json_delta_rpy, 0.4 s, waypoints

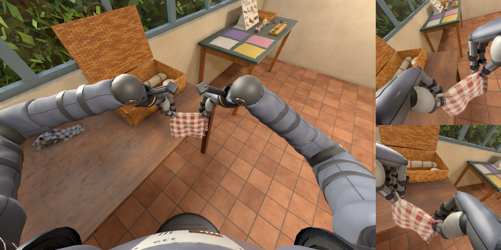R 496 -56 292, -4 29 -96, 99 13 0, 0, tips 14 37 124, 21 51 126, 4 53 125, -12 47 121, -27 69 109. L 497 59 293, -4 -28 -96, -99 15 0, 1, tips 15 -36 125, 21 -50 126, 4 -54 125, -12 -47 121, -27 -49 109. Base. Head 0 52. Camera 126 0 694, 62 0 -79, 0 -100 0

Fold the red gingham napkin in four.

{"right": {"position": {"x": -0.3, "y": 0.2, "z": -0.1}, "thumb": {"thumb_x": 3.0, "thumb_y": 17.8, "thumb_z": -6.5}, "index": {"index_x": -1.4, "index_y": -12.4, "index_z": -5.3}, "middle": {"middle_x": 0.4, "middle_y": -4.2, "middle_z": -2.0}, "little": {"little_x": 0.2, "little_y": -0.1, "little_z": 0.0}}, "left": {"position": {"x": -0.5, "y": 0.2, "z": 0.3}, "rotation": {"roll": 0.0, "pitch": -0.1, "yaw": 0.0}, "grip": 0.00, "thumb": {"thumb_x": 1.4, "thumb_y": -11.9, "thumb_z": -3.4}, "index": {"index_x": -0.9, "index_y": 8.4, "index_z": -2.9}, "middle": {"middle_x": 0.1, "middle_y": 1.8, "middle_z": -0.8}, "ring": {"ring_x": 0.0, "ring_y": 0.1, "ring_z": 0.0}, "little": {"little_x": 0.1, "little_y": 0.0, "little_z": 0.0}}, "base": {"forward": 0.0, "left": 0.0, "turn_left": -14.0}}
